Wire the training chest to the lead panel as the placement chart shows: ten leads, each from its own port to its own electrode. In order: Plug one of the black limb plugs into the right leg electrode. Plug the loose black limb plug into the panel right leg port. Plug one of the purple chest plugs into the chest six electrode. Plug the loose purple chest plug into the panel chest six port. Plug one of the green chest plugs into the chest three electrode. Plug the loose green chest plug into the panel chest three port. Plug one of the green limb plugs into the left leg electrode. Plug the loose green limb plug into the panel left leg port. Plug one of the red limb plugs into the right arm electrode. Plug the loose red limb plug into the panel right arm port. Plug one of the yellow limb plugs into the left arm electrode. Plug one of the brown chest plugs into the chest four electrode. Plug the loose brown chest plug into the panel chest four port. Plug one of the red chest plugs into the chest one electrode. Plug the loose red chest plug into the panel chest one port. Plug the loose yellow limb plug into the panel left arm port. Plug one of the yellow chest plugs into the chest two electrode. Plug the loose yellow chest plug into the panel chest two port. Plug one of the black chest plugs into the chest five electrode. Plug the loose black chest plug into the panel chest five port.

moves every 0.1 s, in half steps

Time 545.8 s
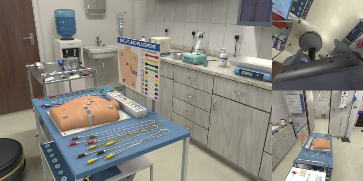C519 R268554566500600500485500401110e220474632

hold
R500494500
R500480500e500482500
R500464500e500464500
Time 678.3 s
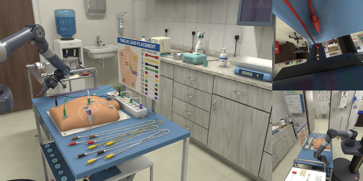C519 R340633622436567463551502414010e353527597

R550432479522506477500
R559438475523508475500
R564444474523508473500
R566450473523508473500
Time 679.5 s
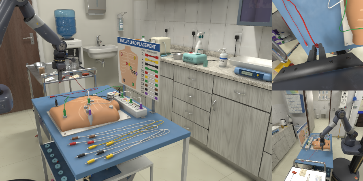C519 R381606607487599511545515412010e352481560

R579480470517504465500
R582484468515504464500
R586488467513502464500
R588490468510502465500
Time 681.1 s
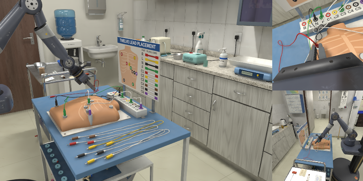C519 R437614589553579530550500413010e373492552

hold
R498502501
R497508503
R498512501
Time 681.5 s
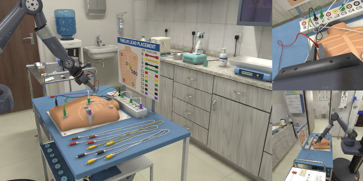C519 R437615589553579530550500413010e374493553

R498512500
R498510500
R500508500
R500506500
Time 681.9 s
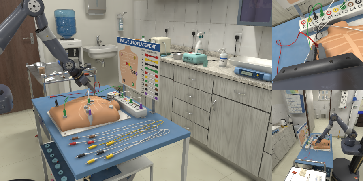C519 R437617589554579531550500413010e375494554

R500508500
hold
hold
R498516500
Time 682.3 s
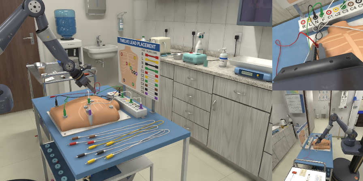C519 R437618589554579531550500413010e375495554

R499528498
R497530497
R497528497
R499526498
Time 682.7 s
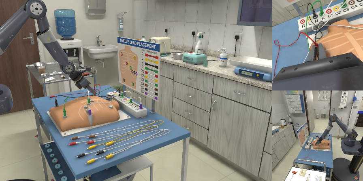C519 R437621589555577532550500413010e377497555

R499520498
R499508498
R499498498
R499496498
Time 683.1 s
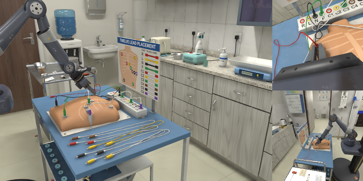C519 R437621589554578531550500413010e377497555

hold
hold
R499496498500500500511
hold
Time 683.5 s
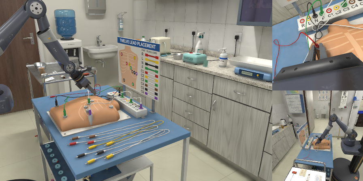C519 R437620589553579531550500413019e377497555

hold
hold
R498498500
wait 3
R491480496501502502500
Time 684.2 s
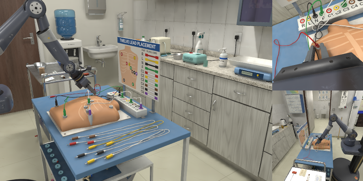C519 R437620589553579531550500413021e376496555

R481458495501504506500
R465438500499506514500
R451430509498506524500
R435436521496506532500
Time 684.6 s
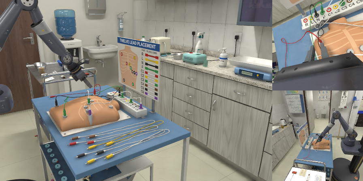C519 R431610590548583529547504412021e367486551

R424448533495504536500
R420464541493500537500
R424482543491498539500
R432496545489498538500
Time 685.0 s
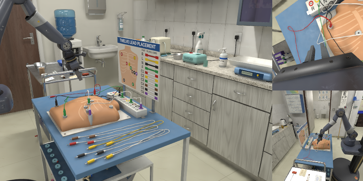C519 R415600597525594524543512411021e358480551

R434504544489498538500
R436508542487498536500
R441512539485496536500
R443518540483496535500
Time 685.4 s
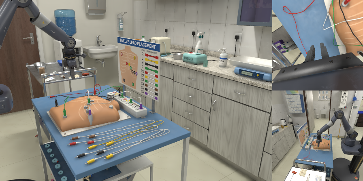C519 R400602608494599513541514410021e359485559

R446520538483496535500
R446522538482496533500
R446524538482494533500
R446528536480494532500
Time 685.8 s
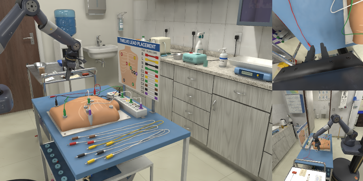C519 R388607617469595498540512409021e362496571

R448532535480494530500
R446534536480492530500
R446536536478490530500
R444544538477488529500
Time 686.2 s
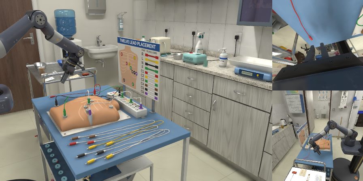C519 R378613624451586483543507410021e365513584

R444548538477488527500
R449548531480488522500
R459546525485488519500
R472540516491492512500
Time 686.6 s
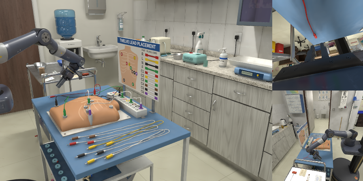C519 R366625633438569463552501414021e363538595

R482530506495496505500
R492514500
hold
R500498498502500500500
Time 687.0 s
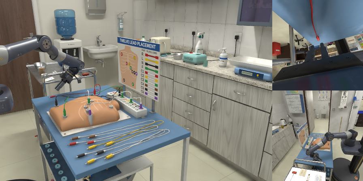C519 R363630634437567460553499415021e362545596

hold
R499500498
R489506487500500502500
R477514476497500503500
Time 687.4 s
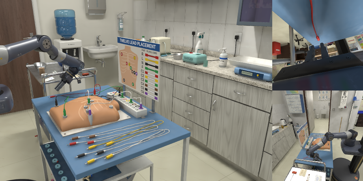C519 R363630634437567461553500415021e362544596

R470524472496502507500
R469530474494502509500
R479532483496502507500
R490526491
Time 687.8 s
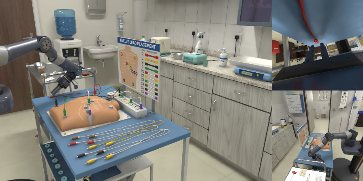C519 R356637628433561459552500415021e362547597

R497516495
R499510496
R500508498
R500506498500500500479
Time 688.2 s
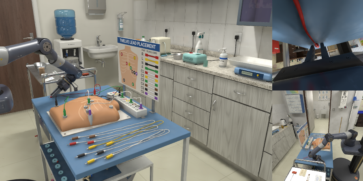C519 R356640628432561459552500415021e362549597

hold
R500500498
R498500501
hold
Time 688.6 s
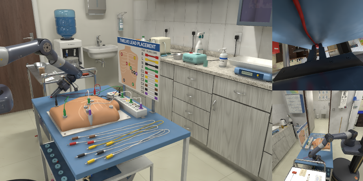C519 R357640628432561459552500415011e362550597

hold
hold
hold
R500480498503500497500
R504456499506502493500
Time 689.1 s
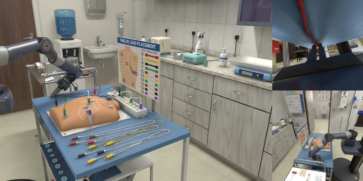C519 R357639628433562459552500415011e362548597

R517432498513502489500
R532422495518504484500
R549418493522506477500
R562424490523508473500
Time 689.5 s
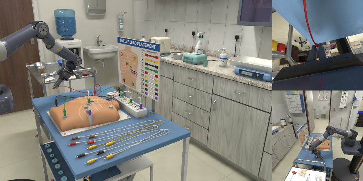C519 R365621627442577472549505413011e362525591

R570434492525508473500
R574446491525508473500
R576452492525508471500
R578458490523508471500
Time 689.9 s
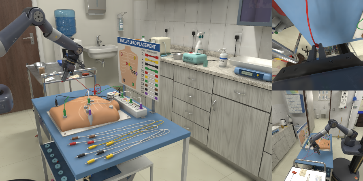C519 R379611626456589489546511412011e363507580

R582462491522508468500
R585468490522506468500
R585472490520504468500
R589476490520504468500
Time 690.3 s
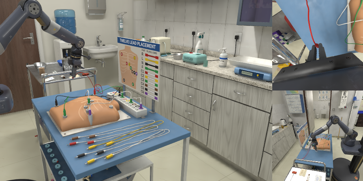C519 R400603624481598508545516412011e364497571

R591480491518504467500
R593484491517502465500
R595488490517502465500
R599492489517502465500
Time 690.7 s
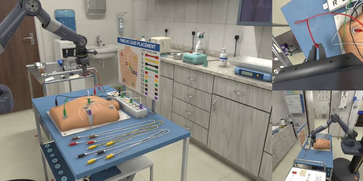C519 R421600623506598521547516413011e366494565

R603500490515500464500
R607506491513500462500
R609516493511500462500
R609528493509498463500
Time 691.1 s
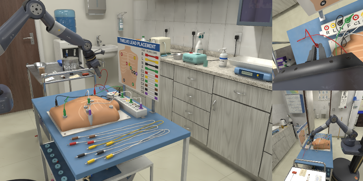C519 R445603621532590530551510415011e372498563

R602542494508498467500
R592556495506496468500
R567564495504496474500
R542566498502496482500
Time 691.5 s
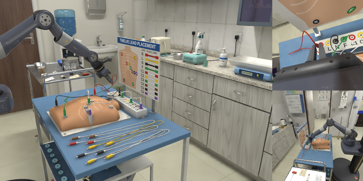C519 R463615621549580534555502417011e381510565

R521552499500498490500
R508538500499498496500
R502518500
hold
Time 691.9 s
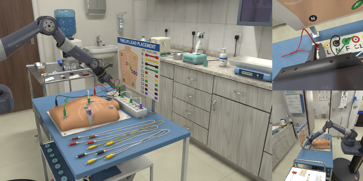C519 R465622621551579535556500417011e384518566

hold
hold
R498506500
R500512500
R500514500
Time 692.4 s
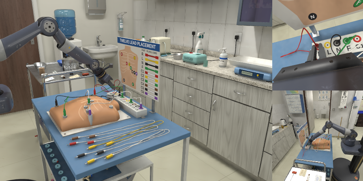C519 R465624621551579535556500417011e385519567

R500510500
R498510500
R498508500
R500508498
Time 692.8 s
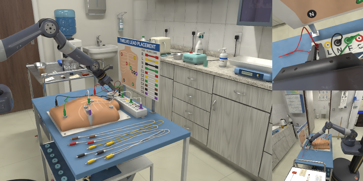C519 R465626621551579535556500417011e385521567

R500506498
hold
hold
R500522498
R499538498
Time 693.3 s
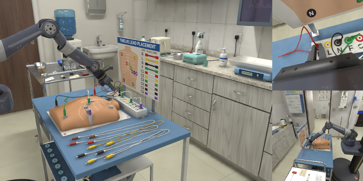C519 R465628621551579535556500417011e386522567

R499536498
R497532497
hold
R499528498
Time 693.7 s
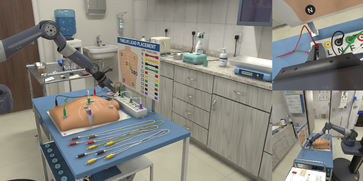C519 R465629621553577536556500417011e386524568

R499514498
R499500498
R499496498
hold
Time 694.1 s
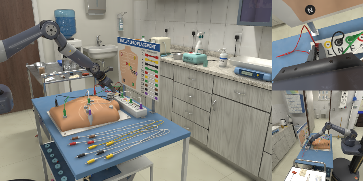C519 R465629621551578535556500417011e386523568

hold
R499496498500500500510
hold
hold
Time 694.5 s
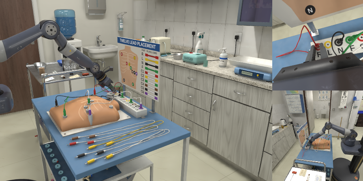C519 R465629621551579535556500417021e386523567

R499498498
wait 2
R493480494498500501500
R487458487495498503500
R477438476492496506500
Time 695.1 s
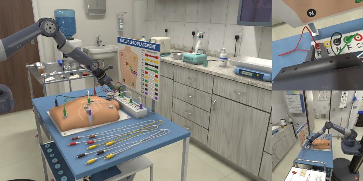C519 R464625620550580534557499418021e384518567

R471428466487496509500
R464420454483494512500
R458420445480494514500
R456424436480496516500
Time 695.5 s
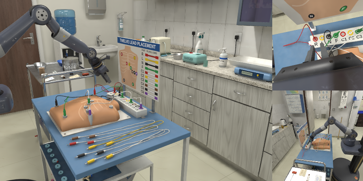C519 R457608611542587526560495420021e378502560

R451428429477496519500
R451438422476496521500
R448444416476496521500
R445452411476498523500
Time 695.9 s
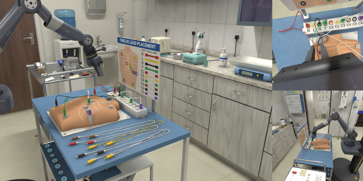C519 R446595595528595511564490424021e370489552

R444458408475500527500
R446466407475500529500
R446474407475500529500
R448482409477502529500
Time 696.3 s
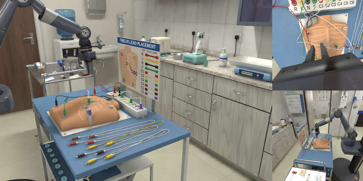C519 R434587575509599494566490426021e366483546

R448490409478504532500
R451496412478506532500
R454502417480506532500
R454508419482506533500
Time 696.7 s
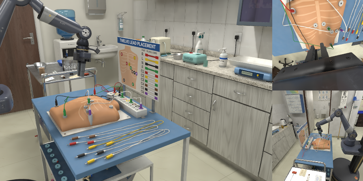C519 R425585559489597480566492425021e367482541

R459510422482508533500
R464512434485508529500
R471514448490506524500
R476512461492506517500
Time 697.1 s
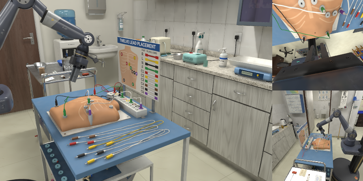C519 R416588542464588470562499422021e373486538

R484508472496506509500
R491504486
R495502495500500502500
hold
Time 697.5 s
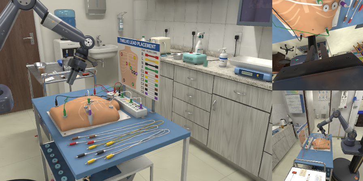C519 R414590538459586470560500420021e375487537

hold
hold
B500494500
B500484500
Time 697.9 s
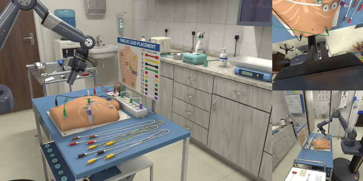C519 R414590538459586469560500420021e375487536

B500472500
B499461500
B499452500
B499445499
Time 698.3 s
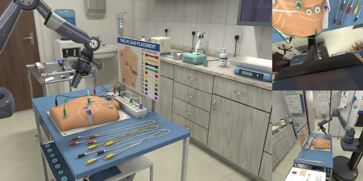C519 R424590522459586469560500420021e383487523

B500440499
B500437500
B499434500
B499436499
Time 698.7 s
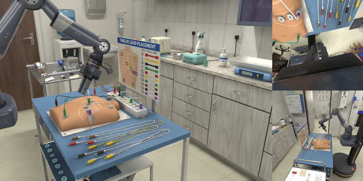C519 R438590501459586469560500420021e398487500

B499439499
B499443500
R498498500 B499450500
B500459500
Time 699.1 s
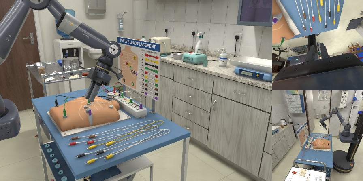C519 R452590477459586470560501420021e411487478

B500469500
B500480500
B500492500
hold
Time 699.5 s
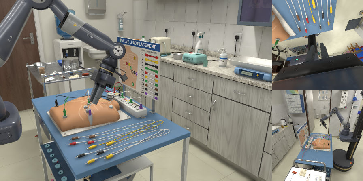C519 R456590471459586470560501420021e416487470

hold
hold
hold
hold
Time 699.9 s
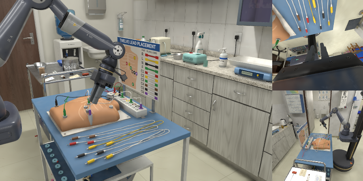C519 R456590472459586469560500420021e416487470

hold
R515496506500500498500
R532496512501500496500
R545512517499498498500
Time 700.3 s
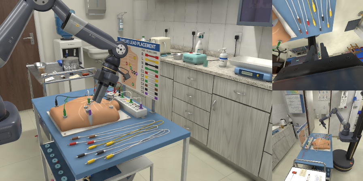C519 R460589473460587470560500420021e417488471

R553532521495498503500
R551554520494500509500
R545568519493502513500
R536574515491500512500
